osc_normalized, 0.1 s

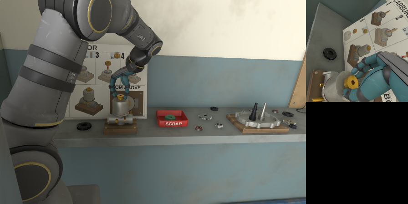R 448 -145 134, 0 0 -100, 62 78 0, 32, tips 13 17 104, 20 61 105, 6 61 105. Base. Camera -227 -163 376, 92 -14 -36, -13 -99 6

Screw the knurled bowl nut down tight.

[0.003, -0.003, -0.001, -0.004, 0.000, 0.329, 0.21, 0.000, 0.000, 0.000, 0.000, 0.000, 0.000, 0.000, 0.000, 0.000, 0.000, 0.000, 0.000]
